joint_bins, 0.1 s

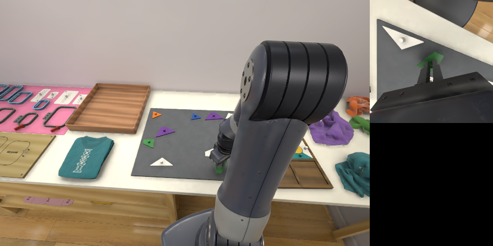R joints 24 22 122 0 36 -43, 320 -115 55, 0 0 -100, -32 95 0, 10. Torso joints 464. Base. Camera 17 131 690, 66 -19 -73, -28 -96 0

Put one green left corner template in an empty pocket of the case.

140 127 124 128 132 114 0 128 128 128 128
